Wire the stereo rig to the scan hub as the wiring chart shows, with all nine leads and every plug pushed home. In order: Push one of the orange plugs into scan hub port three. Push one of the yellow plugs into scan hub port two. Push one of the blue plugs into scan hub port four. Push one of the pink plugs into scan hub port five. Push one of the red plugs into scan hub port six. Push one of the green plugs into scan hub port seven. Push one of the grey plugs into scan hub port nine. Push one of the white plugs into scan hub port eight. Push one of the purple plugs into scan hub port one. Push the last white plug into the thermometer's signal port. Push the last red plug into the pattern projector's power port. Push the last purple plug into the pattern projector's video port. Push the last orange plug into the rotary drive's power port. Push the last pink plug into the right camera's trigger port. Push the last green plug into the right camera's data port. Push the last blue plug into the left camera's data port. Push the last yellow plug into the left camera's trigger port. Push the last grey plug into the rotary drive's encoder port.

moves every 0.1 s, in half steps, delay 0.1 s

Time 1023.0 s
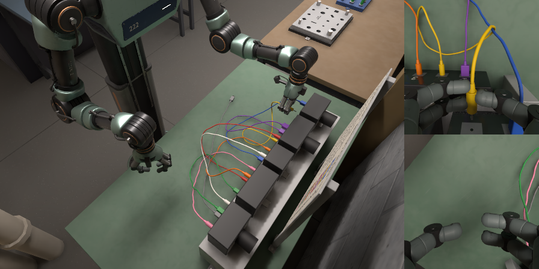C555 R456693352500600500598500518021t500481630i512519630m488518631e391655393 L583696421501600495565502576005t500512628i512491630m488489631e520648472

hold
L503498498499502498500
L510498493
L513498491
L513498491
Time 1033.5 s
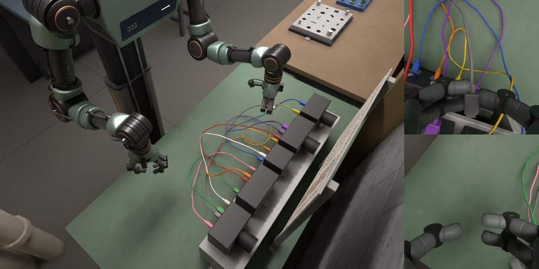C555 R451693350499600499599501515021t500481630i512519630m488518631e386655393 L560691415506600498533500594009t500515629i512492630m488487630e496654466

B482453438
B481453436
B482454438
B485462447
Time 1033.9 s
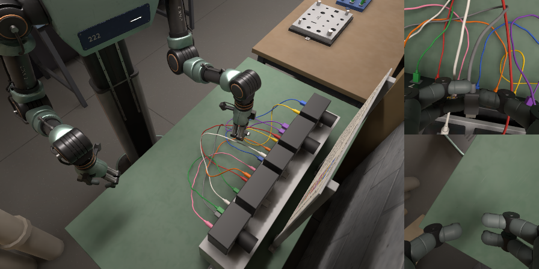C555 R410693339500600500600500497021t500481630i512519630m488518631e355655393 L529690383506600497549500587009t500515629i512492630m488487630e478654445

B488472460
B493483476
hold
hold
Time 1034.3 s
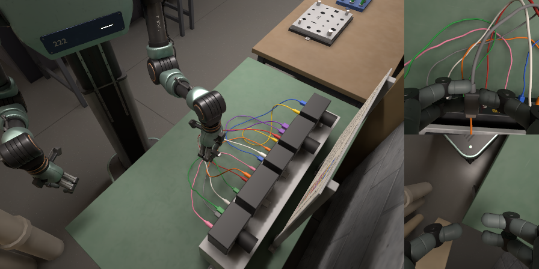C555 R382693337500600500599500484021t500481630i512519630m488518631e336655397 L506690366506600496560499580009t500515629i512492630m488487630e464654433

hold
hold
hold
hold
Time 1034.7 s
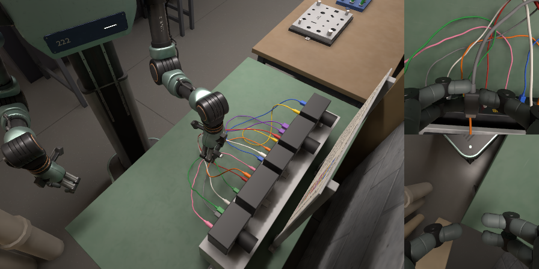C555 R385693337499600500599501484021t500481630i512519630m488518631e336655397 L508690366505600496560500580009t500515629i512492630m488487630e464654433

hold
hold
hold
hold
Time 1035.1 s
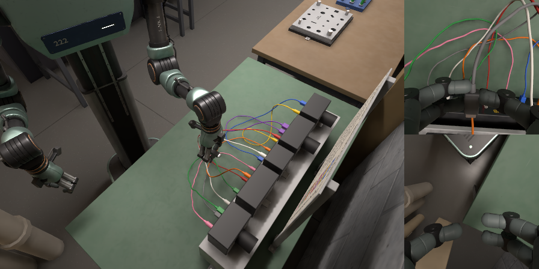C555 R383693337500600500599500484021t500481630i512519630m488518631e336655397 L507690366506600496560500580009t500515629i512492630m488487630e463654433

hold
L501496487
L506496469
L518498440
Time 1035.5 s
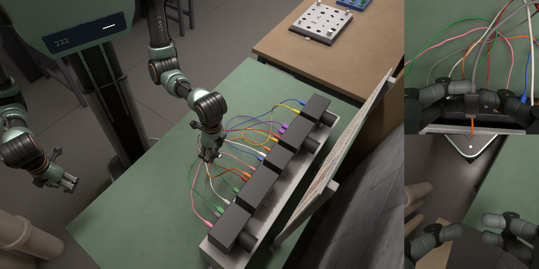C555 R384693337500600500599500484021t500481630i512519630m488518631e336655397 L507690365506600496560500580009t500515629i512492630m488487630e464653432

L528502416500502500500
L541514410
L546526421
L537526451
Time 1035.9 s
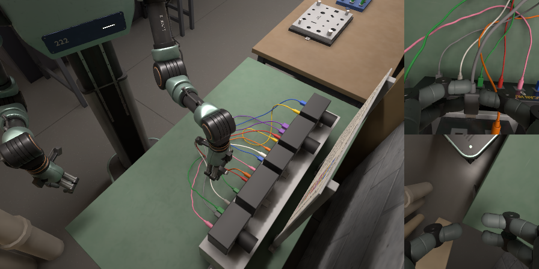C555 R384693337500600500599500484021t500481630i512519630m488518631e336655397 L513692348505600497560499580009t500515629i512492630m488487630e472646419

L525520476
L510510493
hold
hold
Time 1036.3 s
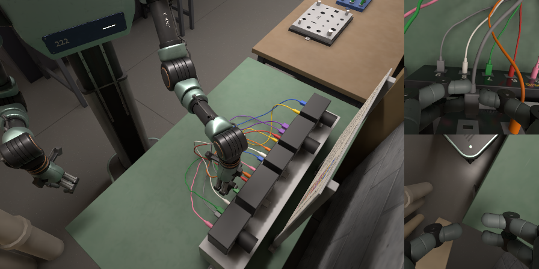C555 R384693337500600500599500484021t500481630i512519630m488518631e336655397 L519696340505600497560499580009t500515629i512492630m488487630e479640413

hold
L507498496501504504500
L512496492503508508500
L513496491
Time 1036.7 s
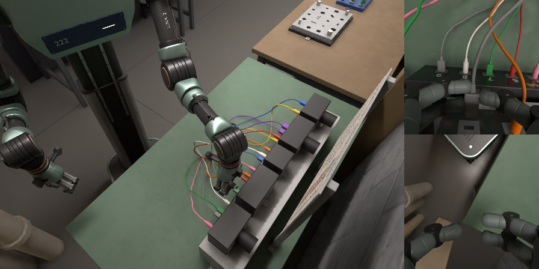C555 R383693337500600500599500484021t500481630i512519630m488518631e336655397 L519696340504600497561500579009t500515629i512492630m488487630e480640412

L512498492
L510496493
L512496492
L511496495
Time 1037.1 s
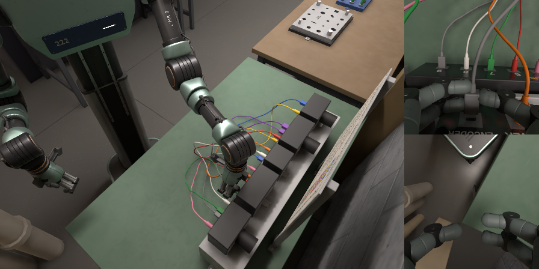C555 R384693337500600500599500484021t500481630i512519630m488518631e336655397 L522696337502600498563501578009t500515629i512492630m488487630e483636409

L513494494
L515494490
L520494487
L522492486
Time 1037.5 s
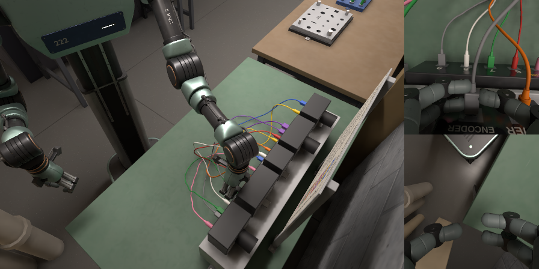C555 R383693337500600500599500484021t500481630i512519630m488518631e336655397 L523696336502600498563500577009t500515629i512492630m488487630e485633407

L523492484
L520492487
hold
L515492490
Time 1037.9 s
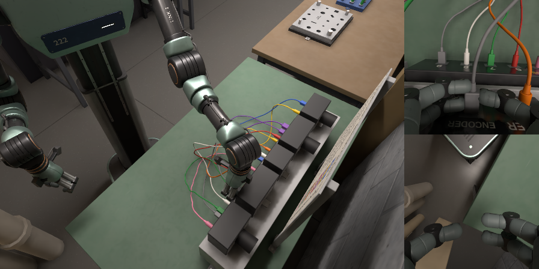C555 R383693337500600500599500484021t500481630i512519630m488518631e336655397 L524696336501600498563500577009t500515629i512492630m488487630e487631406

L509494496
L504496499
L501498502
hold
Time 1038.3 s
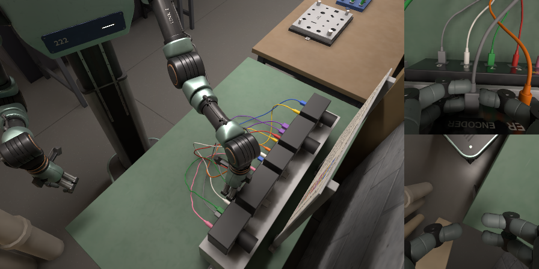C555 R383693337500600500599500484021t500481630i512519630m488518631e336655397 L524696336502600498563501578009t500515629i512492630m488487630e486633407

hold
L501498502t500483489i500515491m500515492
Lt500488492i500509494m500510495
Lt500498498i500497499m500501499
L499494503t500505500i500489500m500495500
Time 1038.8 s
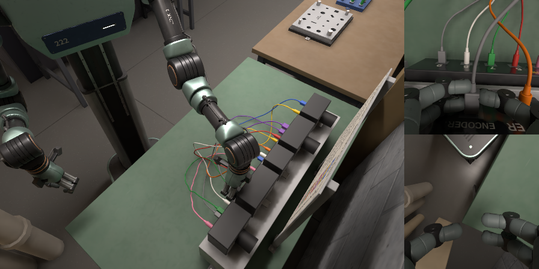C555 R384693337500600500599500484021t500481630i512519630m488518631e336655397 L524696336502600497563501578009t500515629i512492630m488487630e485633407

L494484506t500506501i500488500m500493500
L486474512500498500500t500506501i500489501m500494500
L463468532501494502500t500502500i500496500m500497500
L445462554501490502500i500499500
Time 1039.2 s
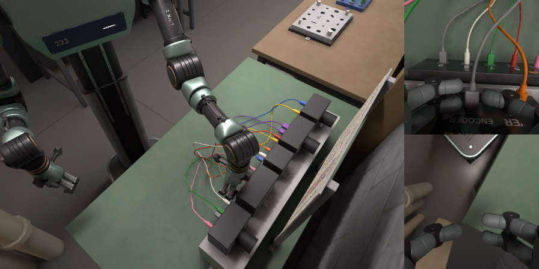C555 R384693337500600500599500484021t500481630i512519630m488518631e336655397 L523693336502600497563501578023t500521630i512481630m488481630e484635409

L441472580501486502500i500501500m500501500
L451488603501484502500
L465502617501482502500
L476510622500482500500
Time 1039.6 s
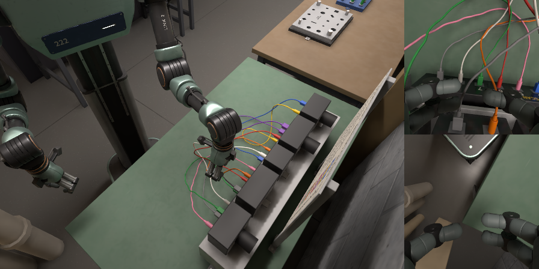C555 R383693337500600500599500484021t500481630i512519630m488518631e336655397 L512688352502600497555501583024t500521629i512480630m488480630e472647421

L482512625500480500500
L482512625500480500500
L484510624500482500500
L483510622500484500500
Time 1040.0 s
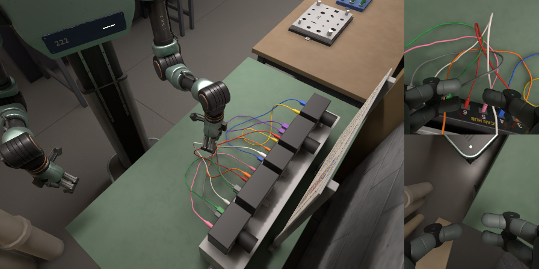C555 R384693337500600500599500484021t500481630i512519630m488518631e336655397 L507690379502600496542502591023t500521629i512480630m488481630e466657445

L485510611502486503500
L487510600505490504500
L490506572505496504500
L492504546505498504500
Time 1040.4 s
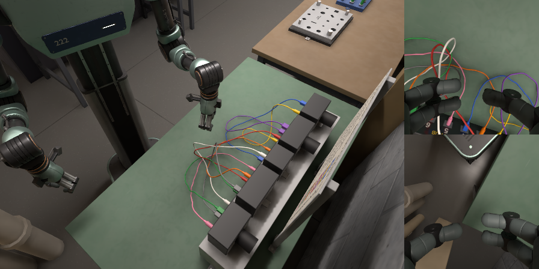C555 R383693337500600500599500484021t500481630i512519630m488518631e336655397 L504692403502600498533502594023t500521629i512480630m488481630e470657473

L496502522
hold
L498498501
hold
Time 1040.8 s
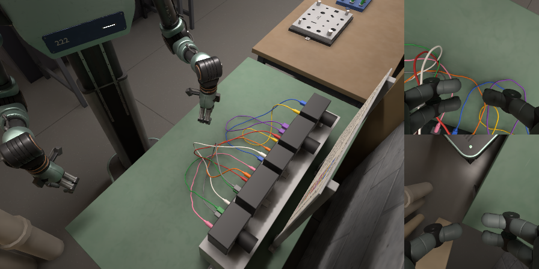C555 R384693337500600500599500484021t500481630i512519630m488518631e336655397 L503693410500600500532500595023t500521629i512480630m488481630e472655480

hold
hold
hold
hold
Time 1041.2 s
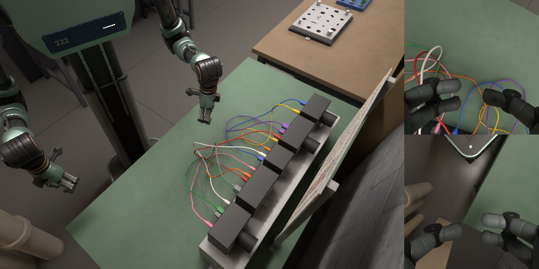C555 R384693337500600500599500484021t500481630i512519630m488518631e336655397 L503693410500600500532500595023t500521629i512480630m488481630e472655480

hold
hold
hold
hold
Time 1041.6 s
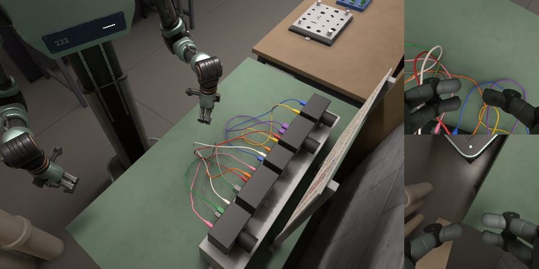C555 R384693337500600500599500484021t500481630i512519630m488518631e336655397 L503693410500600500532500595023t500521629i512480630m488481630e472655480

done
